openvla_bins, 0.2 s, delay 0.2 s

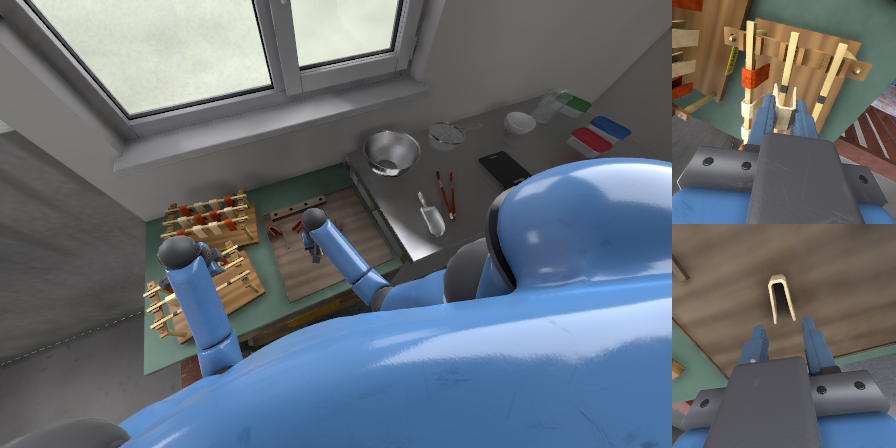R -67 101 867, 0 50 87, 97 -21 12, 43. L -377 135 706, -13 32 94, 54 81 -20, 23. Base. Camera 878, 0 -51 -86

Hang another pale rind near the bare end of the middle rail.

128 133 137 128 128 128 116 126 134 145 114 135 122 57 128 128 128
